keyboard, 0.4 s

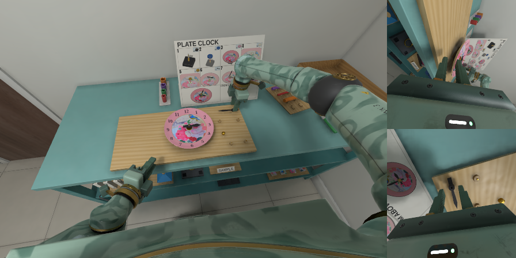R 198 529 496, 1 100 -1, 9 -1 -100, 33. L -147 502 192, 25 44 86, 14 -90 42, 20. Base. Head -8 56. Camera 581, 0 83 56, 100 0 0

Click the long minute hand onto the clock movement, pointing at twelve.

R> a1 f17
